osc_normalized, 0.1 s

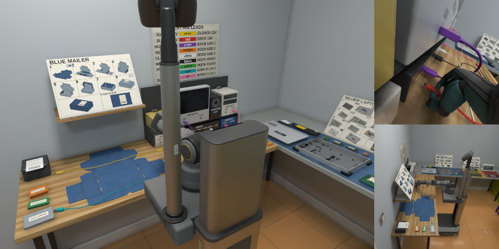R 616 -259 14, 34 -4 -94, -10 -100 1, 2, tips 17 28 90, 16 46 90, 5 38 52. Base. Camera -640 434 753, 80 -45 -40, -49 -87 -1

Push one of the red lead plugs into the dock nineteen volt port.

[-0.002, 0.001, 0.001, -0.004, 0.021, -0.014, 1.00, 0.000, 0.000, 0.000, 0.000, 0.000, 0.000, 0.000, 0.000, 0.000, 0.000, 0.000, 0.000]
